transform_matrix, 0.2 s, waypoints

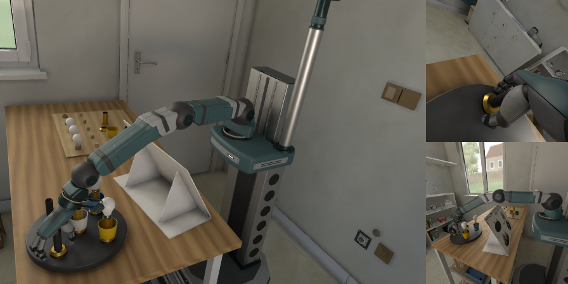R 809 193 43, -6 -2 -100, 97 23 -7, 59, tips 16 9 124, 21 85 125, 4 83 125. Base. Camera 878 967 796, -53 -73 -44, -84 52 14
matrix: -0.235 0.970 -0.064 0.809 0.972 0.234 -0.018 0.193 -0.003 -0.066 -0.998 0.043; gripper: 0.059; thumb: 0.016 0.009 0.124; index: 0.021 0.085 0.125; middle: 0.004 0.083 0.125
base: 0.000 0.000 0.000

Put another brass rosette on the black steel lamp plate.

matrix: -0.234 0.970 -0.067 0.809 0.972 0.233 -0.020 0.193 -0.004 -0.070 -0.998 0.053; gripper: 0.061; thumb: 0.016 0.010 0.124; index: 0.021 0.087 0.126; middle: 0.004 0.084 0.126
